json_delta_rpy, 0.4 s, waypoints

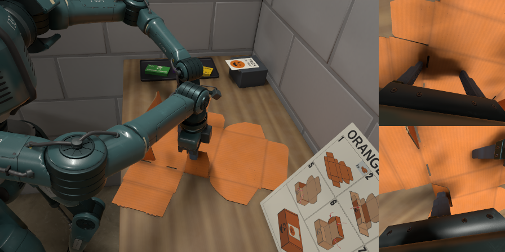R 509 82 61, 5 12 -99, 14 98 12, 0. L 463 253 15, -2 0 -100, -14 -99 0, 91. Base. Camera 552 -491 660, -8 75 -65, 99 14 4

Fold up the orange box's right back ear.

{"right": {"position": {"x": 3.7, "y": 20.1, "z": -32.3}, "rotation": {"roll": 0.9, "pitch": -0.1, "yaw": 0.0}}, "left": {"position": {"x": -3.0, "y": 0.2, "z": -14.0}, "rotation": {"roll": 0.1, "pitch": 1.2, "yaw": -0.5}}}
